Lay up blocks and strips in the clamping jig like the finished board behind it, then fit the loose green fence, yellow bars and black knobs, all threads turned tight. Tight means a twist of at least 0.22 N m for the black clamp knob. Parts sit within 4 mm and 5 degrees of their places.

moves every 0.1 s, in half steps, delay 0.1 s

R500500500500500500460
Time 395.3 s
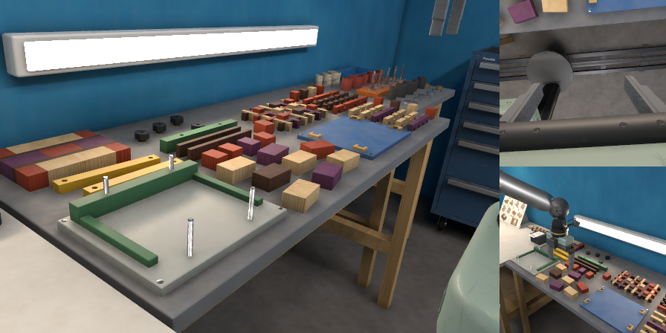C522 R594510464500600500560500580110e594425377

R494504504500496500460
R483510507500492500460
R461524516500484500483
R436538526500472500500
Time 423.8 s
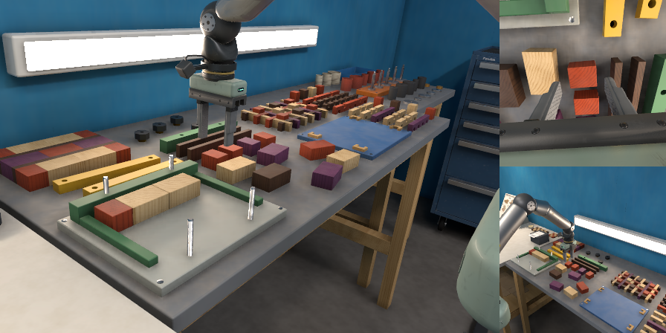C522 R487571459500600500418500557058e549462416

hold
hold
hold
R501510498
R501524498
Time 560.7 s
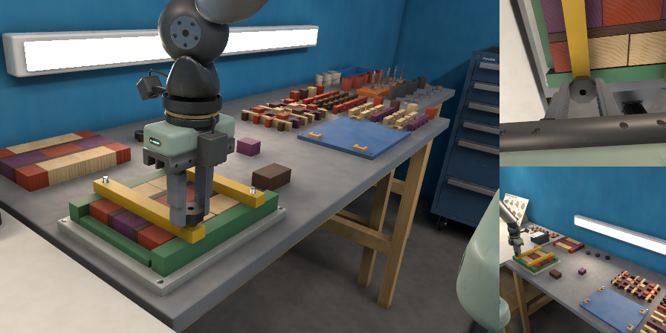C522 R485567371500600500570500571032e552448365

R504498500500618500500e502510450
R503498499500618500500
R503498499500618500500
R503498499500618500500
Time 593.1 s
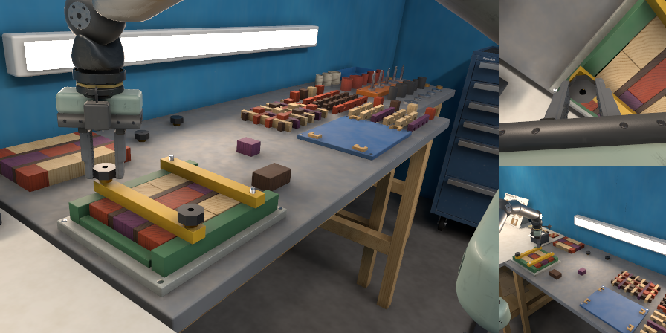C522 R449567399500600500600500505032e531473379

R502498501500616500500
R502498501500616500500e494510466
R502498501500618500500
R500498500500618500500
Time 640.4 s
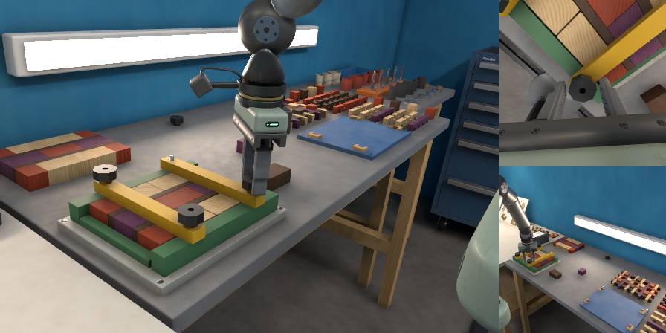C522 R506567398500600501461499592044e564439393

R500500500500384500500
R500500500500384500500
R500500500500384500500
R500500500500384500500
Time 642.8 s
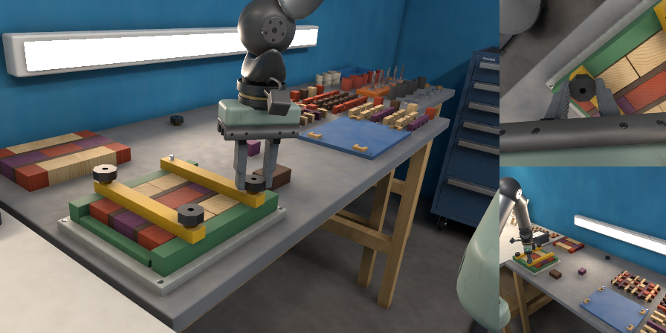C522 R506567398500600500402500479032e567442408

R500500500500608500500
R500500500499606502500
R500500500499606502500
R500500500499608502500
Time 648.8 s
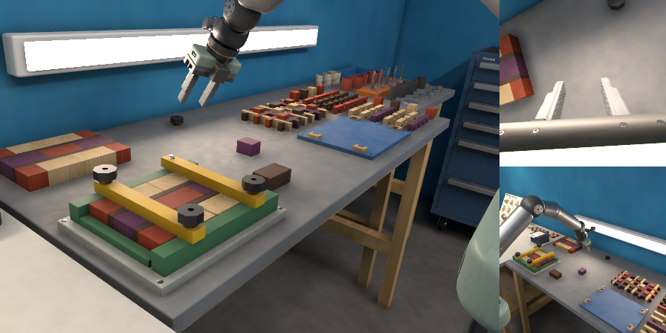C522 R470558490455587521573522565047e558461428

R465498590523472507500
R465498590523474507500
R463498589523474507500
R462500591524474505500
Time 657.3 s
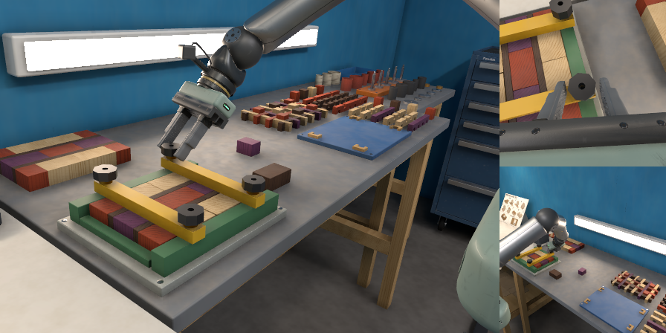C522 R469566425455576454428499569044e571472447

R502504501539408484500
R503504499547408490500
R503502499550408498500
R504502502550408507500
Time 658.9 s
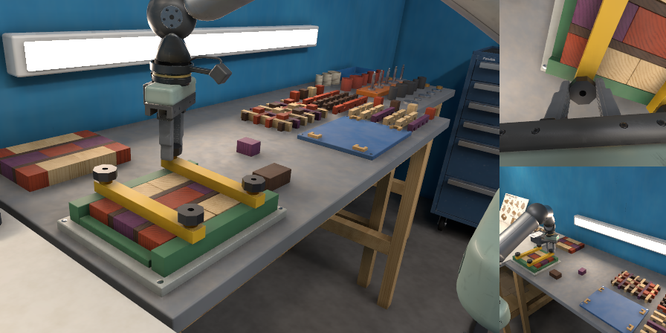C522 R470567426500600501479501402032e552471431

R501500498500576500500
R501500498499608502500
R501500498499616502500
R501500498500618500500
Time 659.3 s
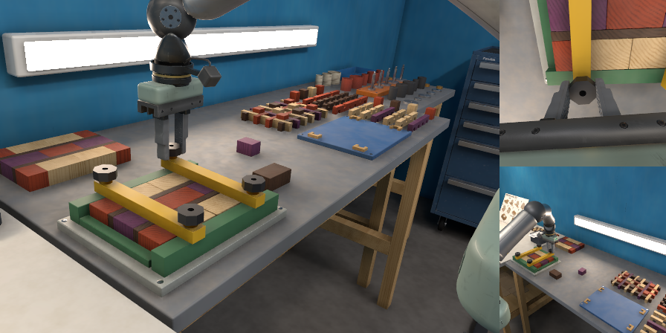C522 R470567425500600500435500424032e551469428

R501500498500618500500
R501500498499618502500
R501500498499618502500
R501500498500618500500
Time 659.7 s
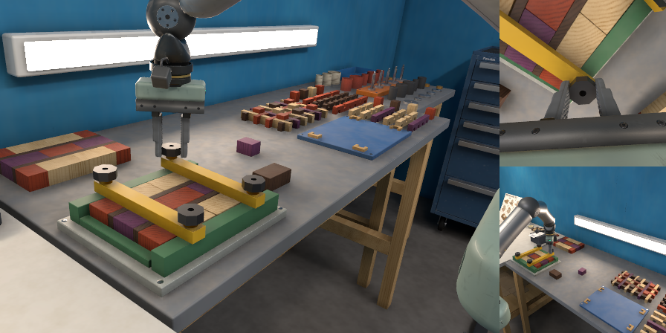C522 R470567425500600500400500503032e549465420

R501500498500618500500
R501500498500618500500
R503500499500618500500
R503500499500620500500
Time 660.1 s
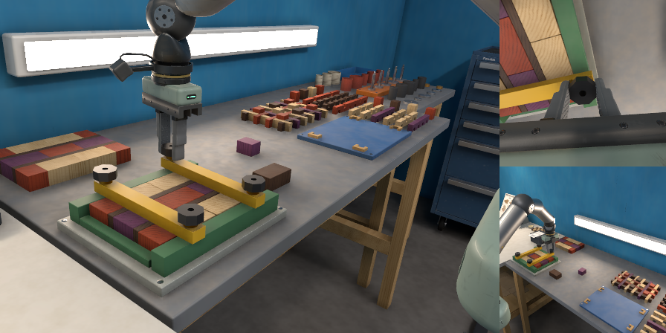C522 R470567425500600500439500580032e547462413

R503500499502618501500
R504500497502618501500
R504500497500618500500
R504500497500618500500
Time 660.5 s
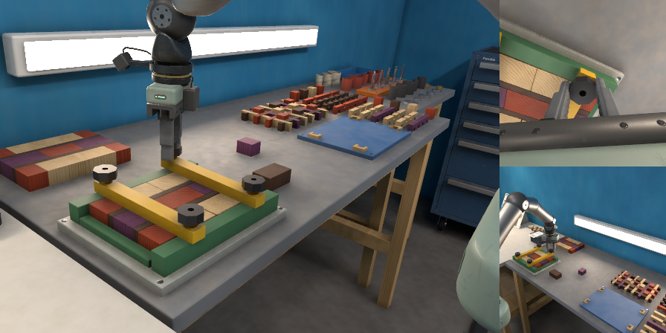C522 R470567426500600500525500597032e544461405

R502500496500618500500
R502500496500618500500
R502500496500618500500
R502500496500618500500
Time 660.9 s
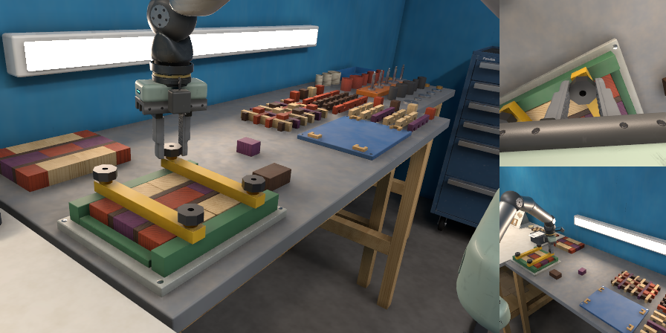C522 R470567426500600500591500541032e542461398

R502500496500618500500
R502500496500618500500
R502500496500618500500
R502498496500618500500
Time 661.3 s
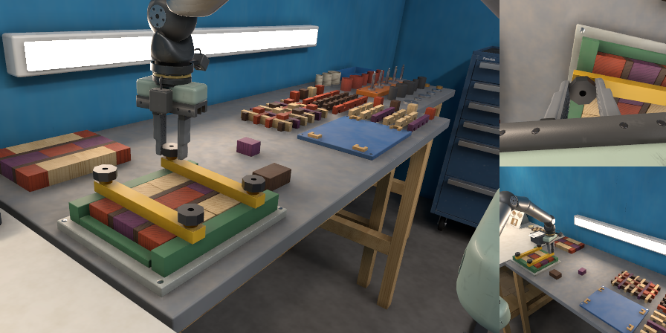C522 R470567426500600500593500464032e539462390

R500498496500618500500
R500498496500618500500
R499498497500618500500
R499498497500590500500
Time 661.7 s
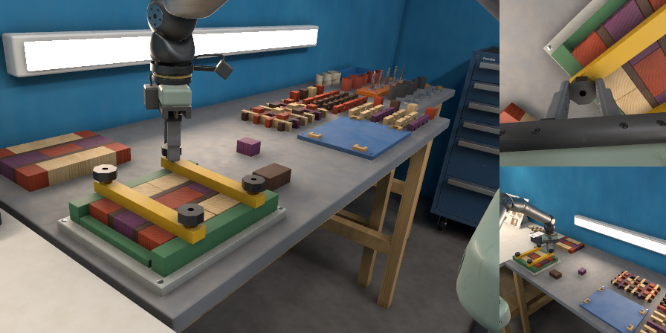C522 R470567426500600500519500402032e536464382

R499498497500542500500
R499498497500512500500
hold
hold
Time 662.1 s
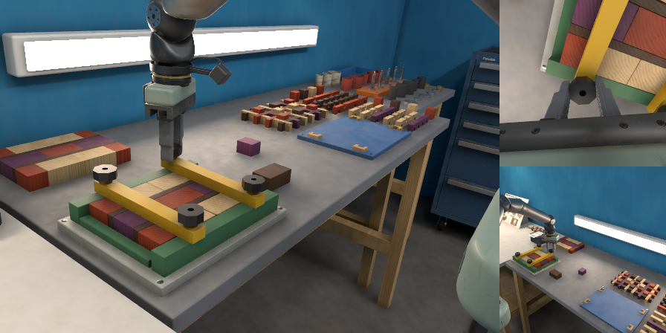C522 R470567426500600500478500402032e535466379

R499498497500498500512
hold
hold
hold
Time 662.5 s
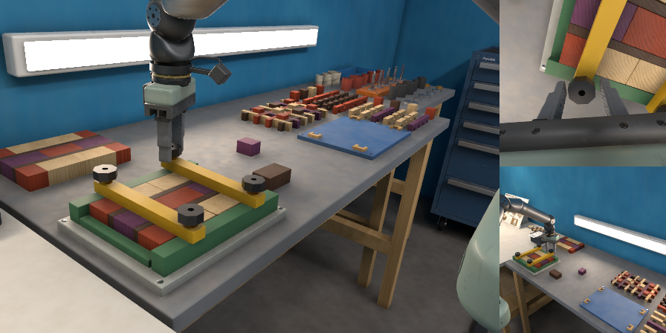C522 R470567425500600500478500402045e535466379

R502500501500474500500
R502500501500426500500
R500500500500394500500
R500500500500384500500
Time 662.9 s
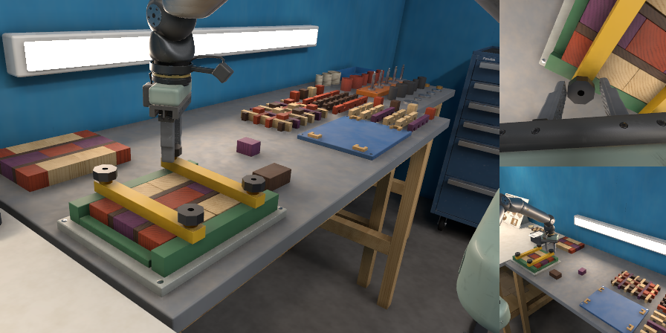C522 R470567425500600500505500400044e536465381

R500500500500382500500
R499500502500384500500
R500500500500384500500
R500500500500384500500
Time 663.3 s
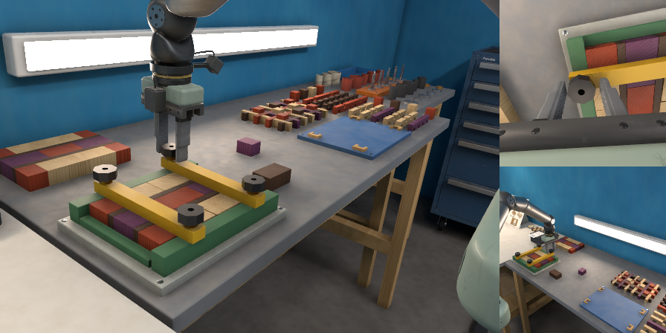C522 R470567425500600501581501441044e539462388

R502500501500384500500
R500500500499384497500
R500500500501384498500
R500500500500384500500
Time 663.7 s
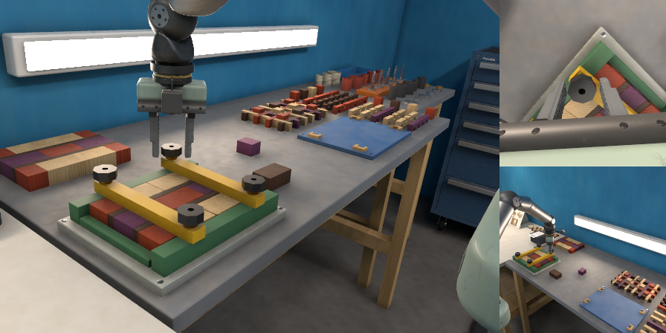C522 R470567425500600500596500526044e541461396

R502500501500384500500
R500500500500384500500
R500500500500384500500
R500500500500384500500
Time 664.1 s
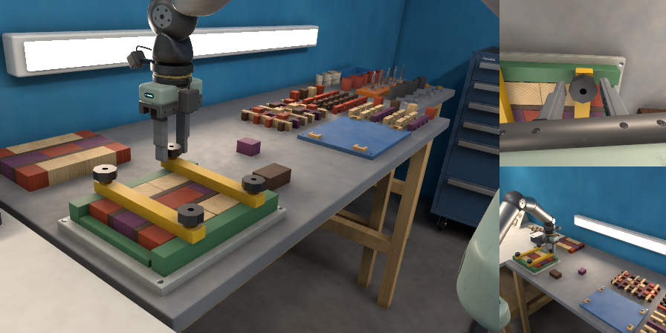C522 R470567425500600500539500592044e544460404

R500500500501384498500
R500500500501384498500
R500502500500384500500
R500502500500382500500
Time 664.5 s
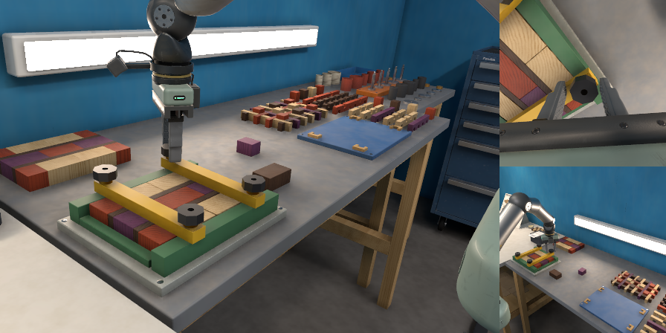C522 R470567425500600501453500588044e546462411

R500500500500384500500
R500498500500384500500
R500500500500384500500
R500502500500384500500
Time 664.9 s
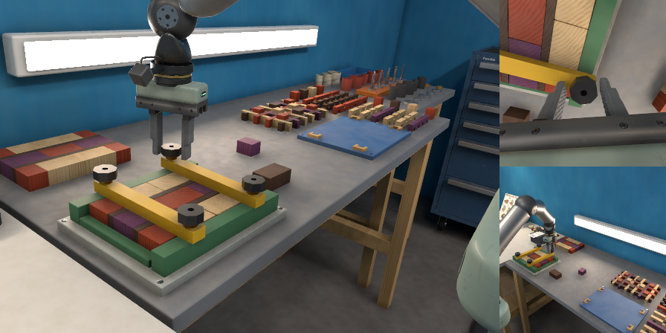C522 R470567425500600500402500518044e549464419

R500500500500384500500
R500500500500384500500
R500500500500384500500
R500500500500384500500e509526536
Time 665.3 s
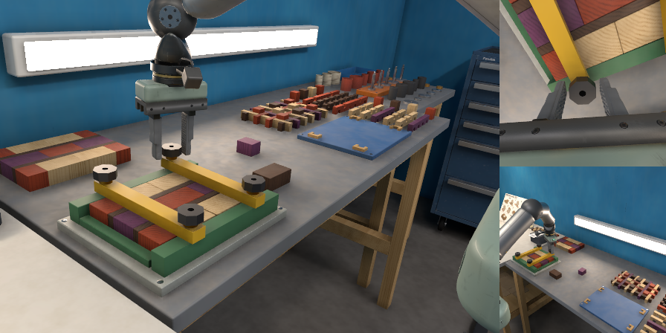C522 R470567425500600500418500443044e551468426

R500500500500410500500
R500500500500458500500
R500500500500490500460
R500500500500500500460
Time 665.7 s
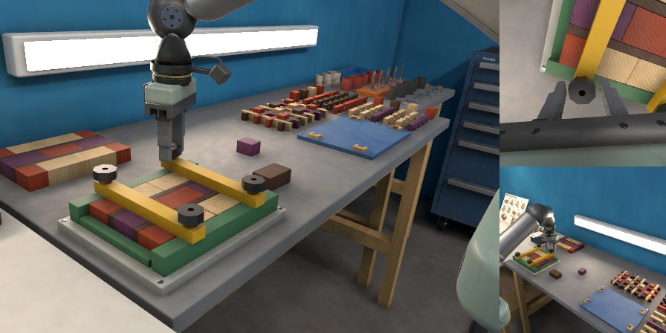C522 R470567425500600500478500402044e553471431

R500502500500502500460
R499500497500500500490
R499500497500526500490
R499500497500574500490
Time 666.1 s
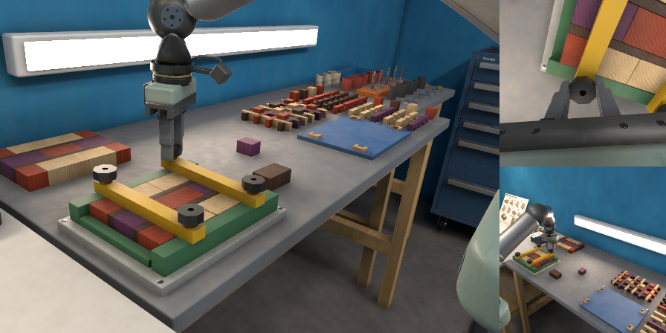C522 R470567426500600500478500402032e553471431

R499500497500608500500
R501500498500618500500
R501500498500618500500
R501500498500616500500
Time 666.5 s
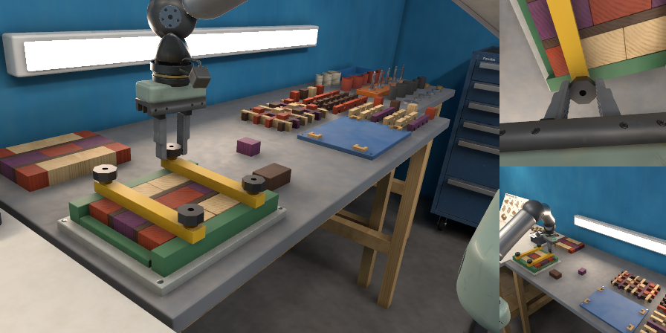C522 R470567425500600500420500440032e551468426

R501500498500616500500
R501500498500618500500
R501500498500618500500
R503500499500618500500
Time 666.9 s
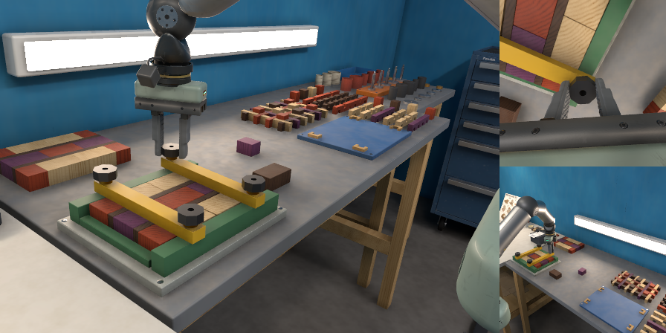C522 R470567425500600500403500525032e549464419

R503500499500618500500
R503500499500618500500
R503500499500618500500
R504500497500616500500
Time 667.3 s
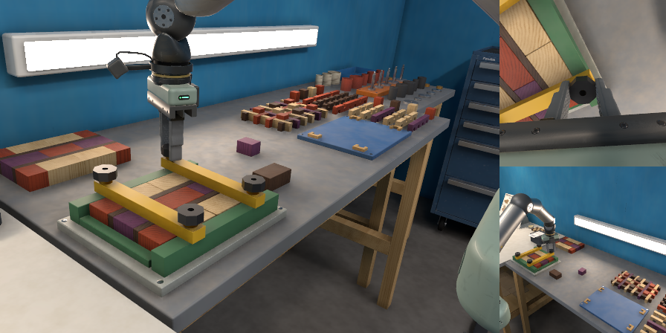C522 R470567425500600500459500591032e546462411

R504500497500616500500
R504500497500618500500
R504500497500618500500
R504500497500618500500
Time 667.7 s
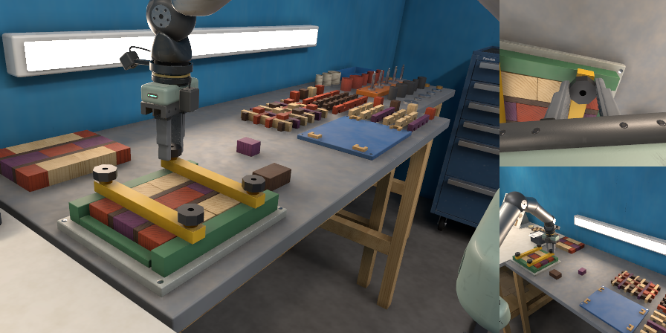C522 R470567426500600500546500589032e544461403

R502500496500618500500
R502500496500618500500
R502500496500618500500
R502500496500618500500
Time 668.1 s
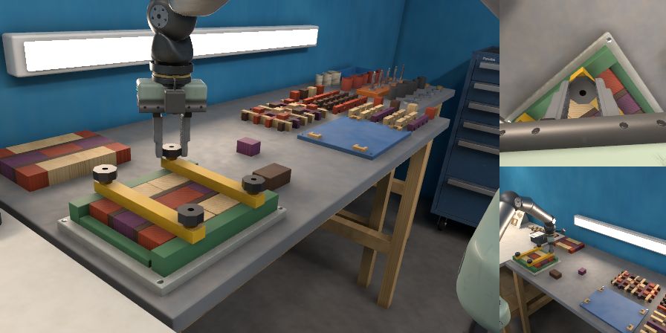C522 R470567426500600500598500519032e541461396

R502500496500616500500
R500500496500616500500
R500500496500618500500
R500498496500618500500
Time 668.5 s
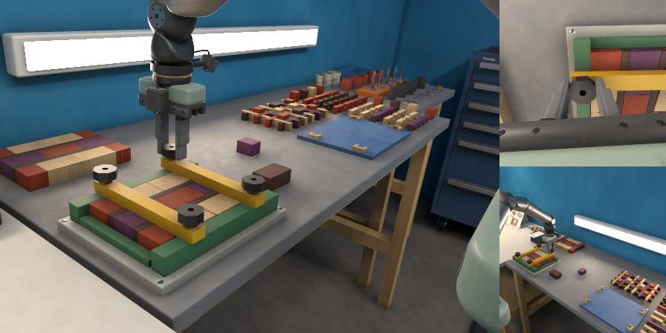C522 R470567426500600500577500436032e538462388

R500498496500618500500
R499498497500618500500
R499498497500590500500
R499498497500542500500
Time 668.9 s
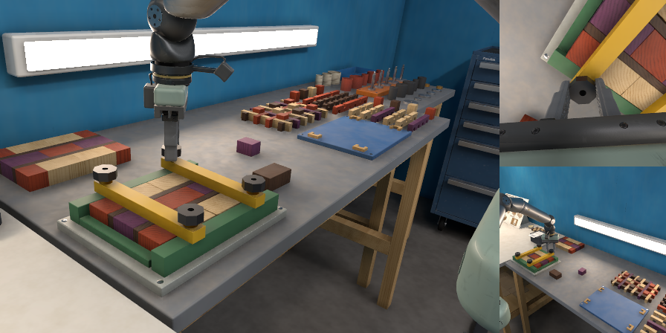C522 R470567426500600500497500400032e536465381

hold
R499498497500502500500
hold
hold
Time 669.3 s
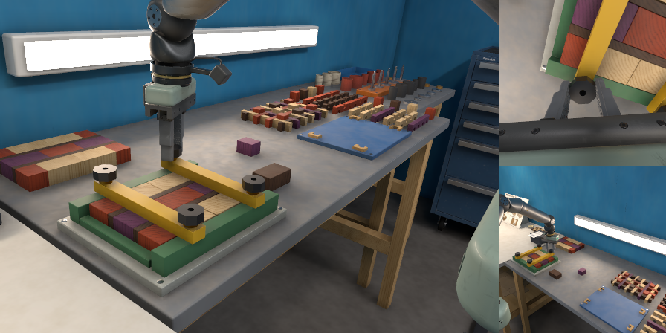C522 R470567426500600500478500402032e535466379

R499498497500498500512
hold
hold
hold
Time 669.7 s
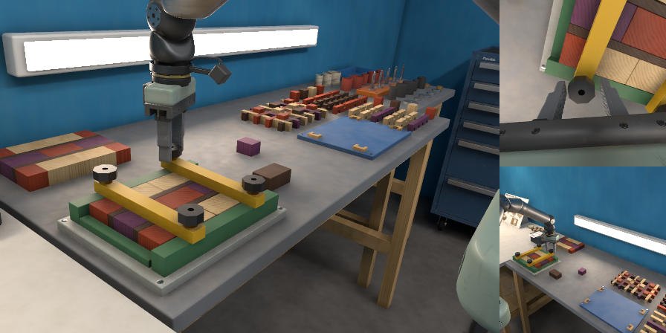C522 R470567425500600500478500402044e535466379

R502500501500474500500
R500500500500426500500
R499500502500394500500
R499500502500384500500
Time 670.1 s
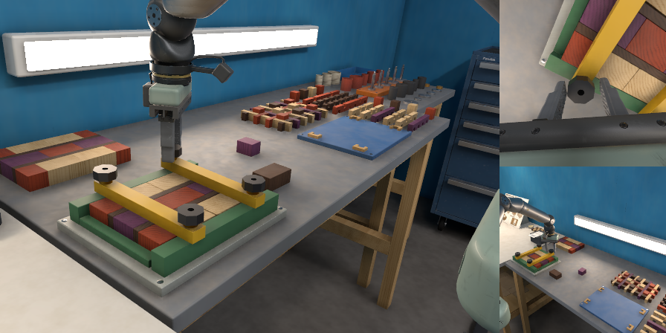C522 R470567425500600500505500400044e536465381

R500500500500384500500
R502500501500384500500
R502500501500382500500
R500500500500384500500
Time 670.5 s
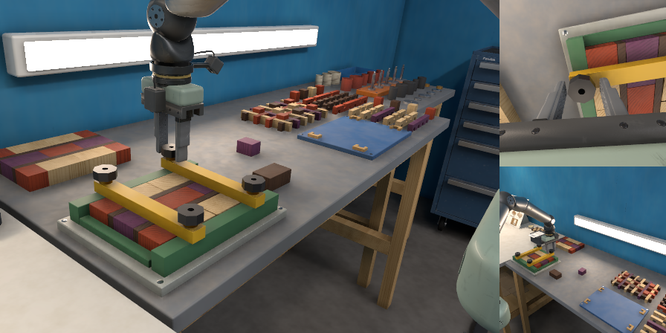C522 R470567425500600501581500441044e539462388

R500500500500384500500
R500500500501384498500
R500500500501384498500
R500500500498384499500
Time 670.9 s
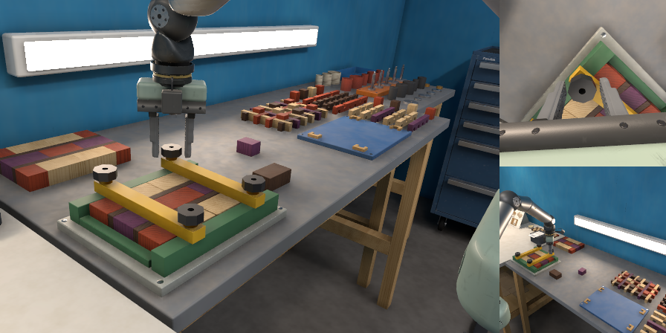C522 R470567425500600501596500526044e541461396

R500500500498384499500
R500500500500384500500
R500500500500384500500
R502500501500384500500
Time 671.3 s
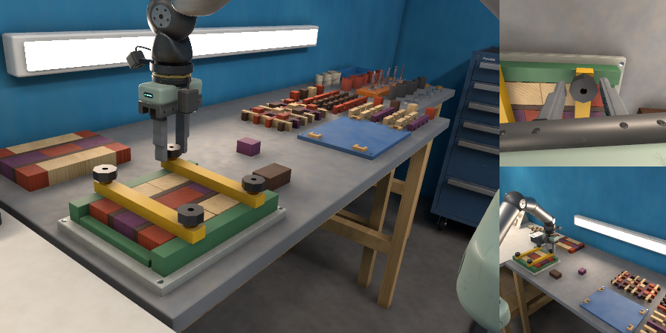C522 R470567425500600500540500592044e544461404

R500500500500384500500
R500500500500384500500
R500500500500382500500
R500502500500382500500
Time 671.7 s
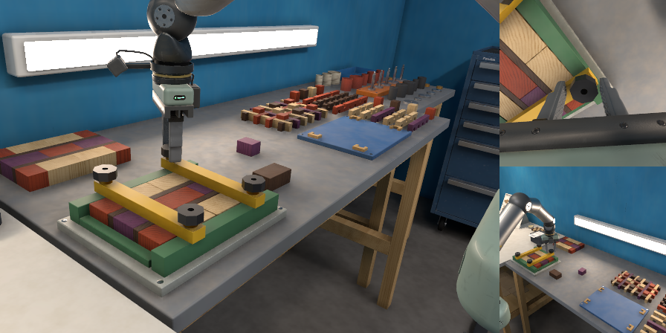C522 R470567425500600500463500593044e547462411

R500500500500384500500
R500500500500384500500
R500500500500384500500
R500500500500384500500
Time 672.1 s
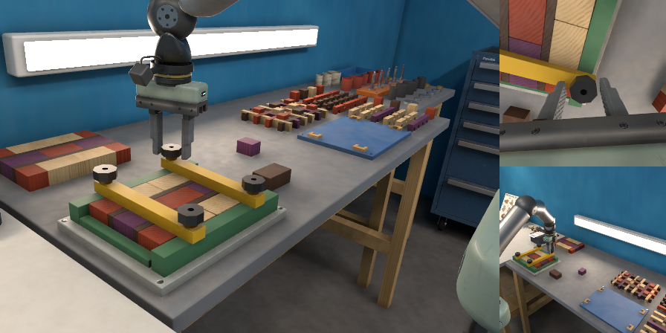C522 R470567425500600500402500518044e549464419

R500500500500384500500
R500502500500384500500
R500500500500384500500e511522537
R500500500500384500500
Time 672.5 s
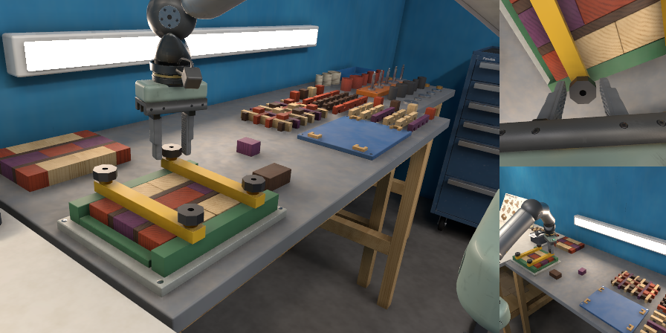C522 R470567425500600500424500434044e551468426

R500500500500410500500
R501500498500458500500
R500500500500490500460
R500500500500500500460
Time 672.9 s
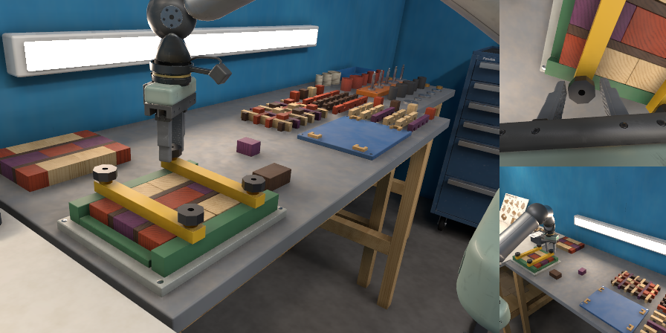C522 R470567425500600500478500402044e552471431

R500502500500502500464
hold
R499502497500526500500
R499502497500574500500
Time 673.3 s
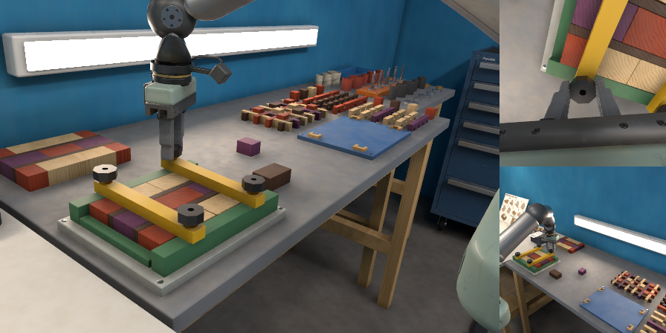C522 R470567426500600500478501402032e552471431

R499502497499608502500
R499502497499616502500
R500500500500616500500
R500500500500618500500
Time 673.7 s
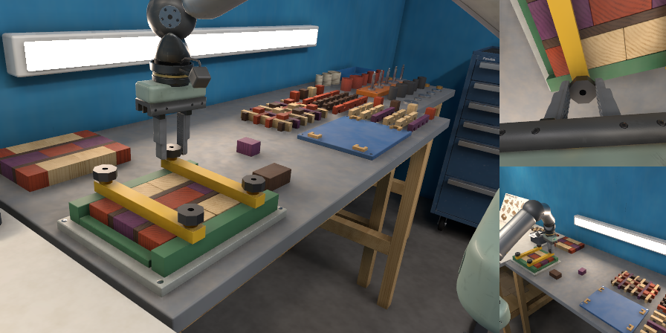C522 R470567425500600500420500440032e551468426

R500500500499618502500
R501500498500618500500
R501500498500618500500
R503500499500618500500
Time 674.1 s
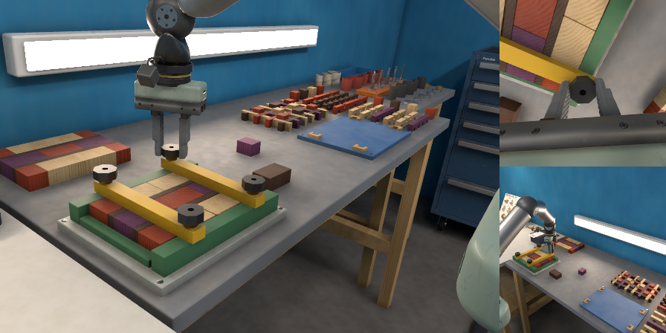C522 R470567425500600500403500525032e548464419

R503500499502616501500
R503500499502616501500
R503500499500618500500
R503500499502616501500
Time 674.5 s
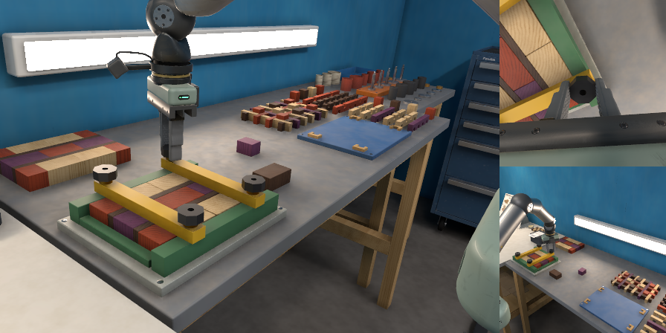C522 R470567425500600500459500591032e546462411

R504500497502616501500
R504500497500618500500
R504500497500618500500
R504500497500616500500
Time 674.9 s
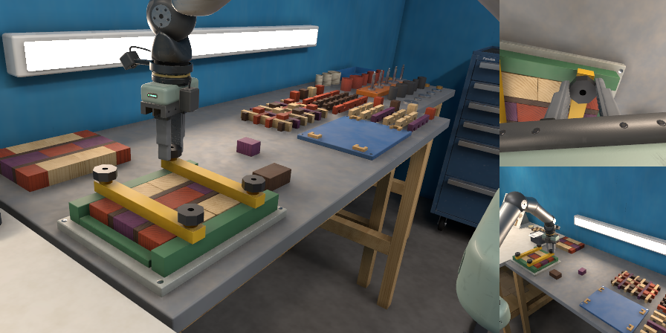C522 R470567426500600500546500589032e544461404

R504500497501616498500
R503500495501618498500
R503500495500618500500
R503500495500616500500
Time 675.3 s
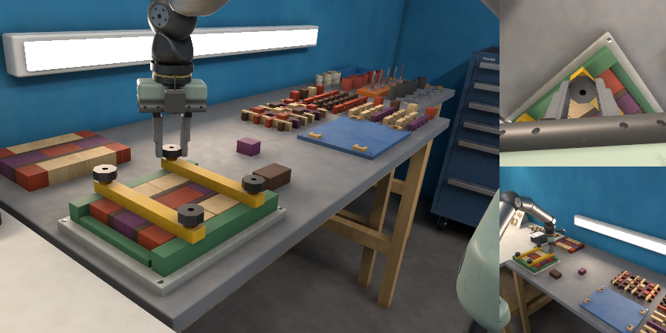C522 R470567426499600500598500519032e541461396

R502500496500616500500
R500500496500616500500
R500500496500618500500
R500500496498618499500
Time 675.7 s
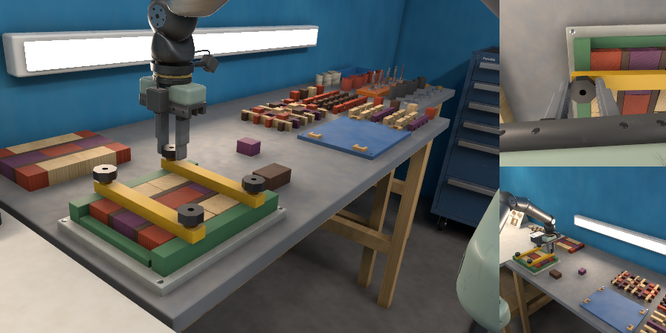C522 R470567426500600500576501435032e538462388

R500500496500616500500
R499498497500616500500
R499498497500590500500
R499498497500542500500
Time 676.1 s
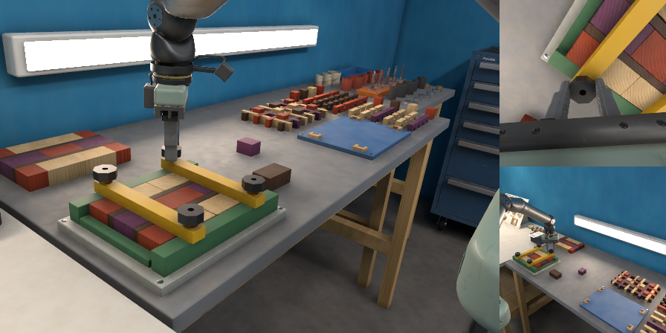C522 R470567426500600501497501400032e536465380

hold
hold
R499498497500500500512
hold
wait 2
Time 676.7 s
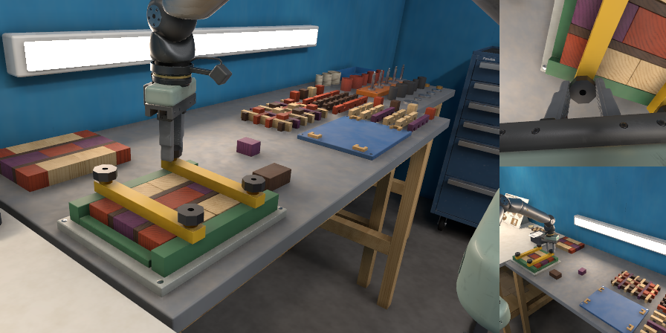C522 R470567426500600501478501402032e535466379

hold
hold
R500500500500492500500
R500502500500450500500
